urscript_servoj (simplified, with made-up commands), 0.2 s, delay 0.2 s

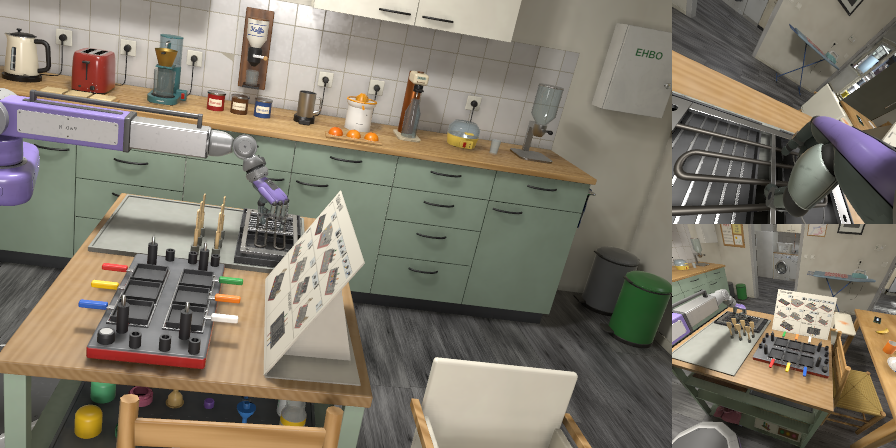R joints 13 90 186 -19 -58 33, 791 -218 921, 0 0 -100, 75 -66 0, 25, tips 15 17 122, 15 78 123, 6 36 87, -9 32 78, -19 32 70. Torso joints 622. Base. Camera 293 -1866 1580, 36 87 -34, 93 -33 17
servoj([0.2354, 1.5717, 0.186, -0.3392, -1.0121, 0.5791])
rq_move(186)
set_thumb([0.015, 0.017, 0.122])
set_index([0.015, 0.078, 0.123])
set_middle([0.006, 0.036, 0.087])
set_ring([-0.009, 0.032, 0.078])
set_little([-0.019, 0.032, 0.070])
set_torso([0.622])
set_base([0.000, 0.000, 0.0000])

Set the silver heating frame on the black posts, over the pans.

servoj([0.2380, 1.5716, 0.185, -0.3375, -1.0111, 0.5763])
rq_move(187)
set_middle([0.006, 0.037, 0.087])
set_little([-0.018, 0.032, 0.071])
set_base([0.000, 0.000, -0.0001])
